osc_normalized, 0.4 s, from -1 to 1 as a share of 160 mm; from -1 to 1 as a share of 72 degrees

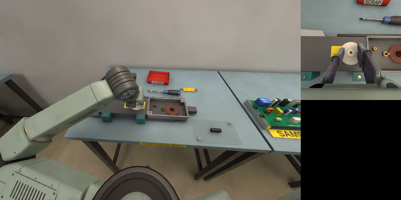R 610 -70 79, 52 -20 -83, -35 -94 0, 36. Base. Head -17 45. Camera 234 -24 458, 68 -21 -71, -29 -96 0

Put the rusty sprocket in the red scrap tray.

[-0.091, -0.236, 0.127, 0.000, 0.000, 0.000, 0.40, 0.000, 0.000, 0.000, 0.000, 0.000]
